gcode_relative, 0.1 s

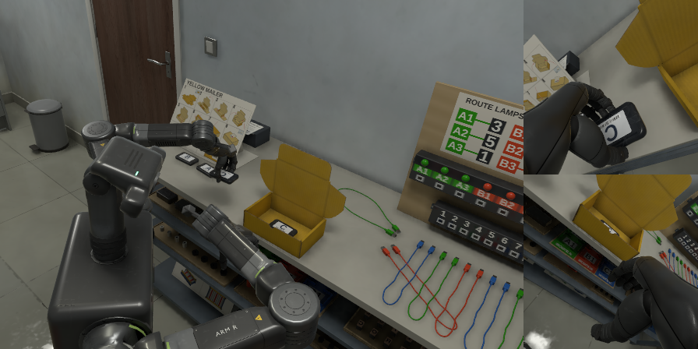R 297 202 978, 1 1 -100, 76 65 1, 71, tips 15 4 124, 21 89 125, 4 90 125, -12 90 122, -27 92 108. L 321 576 1010, 1 0 -100, -69 -72 -1, 52, tips 14 -8 124, 21 -75 125, 4 -76 125, -13 -76 122, -27 -72 109. Base. Camera 145 -633 1805, 21 81 -54, 98 -20 7

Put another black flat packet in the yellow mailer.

T1 G91 G1 X0.6 Y0.0 Z-0.2 A0.0 B0.0 C0.0 S71.0
T2 G91 G1 X19.2 Y-11.6 Z-8.8 A-0.1 B0.1 C-1.0 S37.7
